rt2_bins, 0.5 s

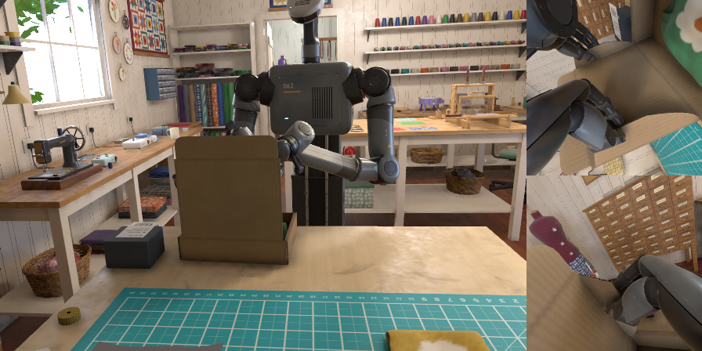R 602 -253 206, 88 0 -47, -1 -100 -1, 2, tips 17 37 123, 24 57 126, 6 55 125, -14 58 121. L 574 -36 209, 90 28 -34, -30 95 -1, 7, tips 16 -30 124, 24 -53 124, 6 -54 123, -13 -56 120. Base. Camera 1529 218 470, -93 -26 -24, -26 97 -4

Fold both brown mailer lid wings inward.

0 128 128 128 128 128 128 154 128 112 129 130 145 126 128 144 128 127 142 128 128 128 128 128 128 128 152 128 142 127 130 111 129 128 114 130 127 114 128 128 128 128
